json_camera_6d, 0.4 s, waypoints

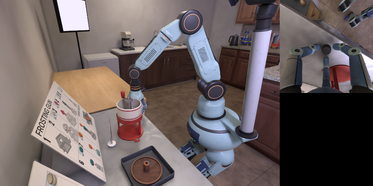R -22 115 891, 2 91 42, 46 37 -81, 42, tips 0 -29 147, 25 14 147, -26 14 147. Base. Camera 498, -2 -91 -42
{"arm": {"position": [-0.022, 0.115, 0.891], "rotation": [0.888, -0.212, 0.408, 0.459, 0.368, -0.809], "gripper": 0.042, "thumb": [0.000, -0.029, 0.147], "index": [0.025, 0.014, 0.147], "middle": [-0.026, 0.014, 0.147]}, "base": [0.000, 0.000, 0.000]}

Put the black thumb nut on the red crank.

{"arm": {"position": [-0.022, 0.121, 0.894], "rotation": [0.888, -0.210, 0.409, 0.459, 0.369, -0.808], "gripper": 0.041, "thumb": [0.000, -0.027, 0.147], "index": [0.023, 0.013, 0.147], "middle": [-0.024, 0.013, 0.147]}, "base": [0.000, 0.000, 0.000]}
